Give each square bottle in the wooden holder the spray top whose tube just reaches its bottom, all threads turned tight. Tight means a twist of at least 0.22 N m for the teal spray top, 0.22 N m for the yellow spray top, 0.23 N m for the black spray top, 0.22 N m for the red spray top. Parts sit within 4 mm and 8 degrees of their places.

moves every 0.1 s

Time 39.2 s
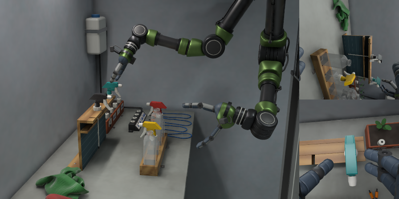C516 R457600681451587507513500599044t500469645i512530647m488530647e572562682 L537614563410539520466409524126t500575645i512426647m488426647e617559614

R492515501t500505500i500495500
R490519502t500505500i500495500m500495500
R490518502500501501500t500505500i500495500m500495500
R492515502t500505500i500495500m500495500
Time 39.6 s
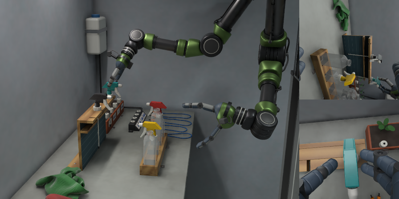C516 R453606682451587507515500599031t500475645i512523647m488524647e569561682 L537614563410539520466409524126t500575645i512426647m488426647e617559614

R496510501t500505500i500495500m500495500
Rt500505500i500495500m500495500
Rt500505500i500495500m500495500
Rt500505500i500495500m500495500
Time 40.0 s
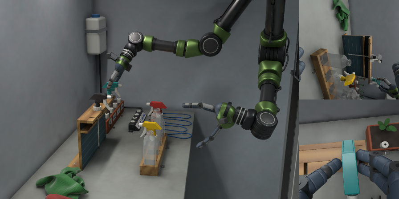C516 R452608682451587507515500599020t500481645i512518647m488518647e568560682 L537614563410539520466409524126t500575645i512426647m488426647e617559614

Rt500505500i500495500m500495500
Rt500505500i500495500m500495500
Rt500504499i500497499m500497499
R502499499t500512494i500490496m500491496
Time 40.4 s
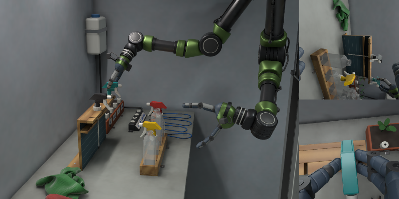C516 R452607682451587507515500599016t500483646i512516647m488516647e568560682 L537614563410539520466409524126t500575645i512426647m488426647e617559614

R508496498501501500500t500520490i500484493m500485493
R517492496502501500500t500521489i500483492m500483492
R531488492503501499500i500482492m500483493
R544486487504499499500
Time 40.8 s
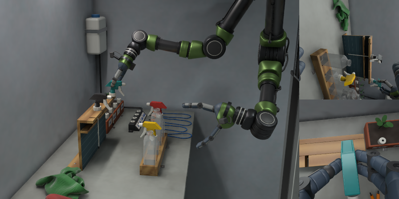C516 R458605681451587510516498599013t500485644i512515646m488515646e573563681 L537614563410539520466409524126t500575645i512426647m488426647e617559614

R554480477503494499500t500520491
R557474465502489500500
R548471450501486500500
R535471437501485500500
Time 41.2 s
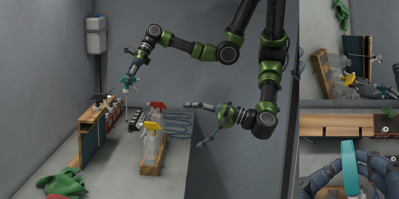C516 R474598672450586507506495600013t500485644i512515646m488515646e586569677 L537614563410539520466409524126t500575645i512426647m488426647e617559614

R522472427500485499500
R513474421500486499500
R509474419500486499500
R508475419500486500500
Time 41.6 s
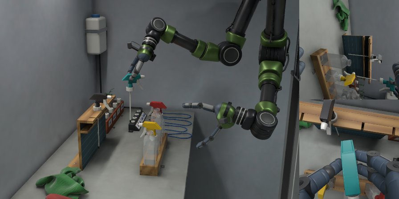C516 R479589644450587499488495599013t500485644i512515646m488515646e586569672 L537614563410539520466409524126t500575645i512426647m488426647e617559613

R508474419499486500500
R509475420499486500500
R514476422499486500500
R522480427499486500500
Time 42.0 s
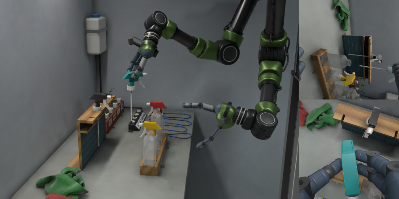C516 R483581618451587491473495596013t500485644i512515646m488515646e581566664 L537614563410539520466409524126t500575645i512426647m488426647e617559614

R535485438499486500500
R545490452500486500500
R546495467500488500500
R540498480500491500500
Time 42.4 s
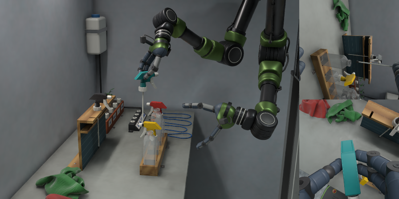C516 R494578603453587485461495592013t500485644i512515646m488515646e584567660 L537614562410539520466409524126t500575645i512426647m488426647e617559614

R526499489
hold
hold
hold
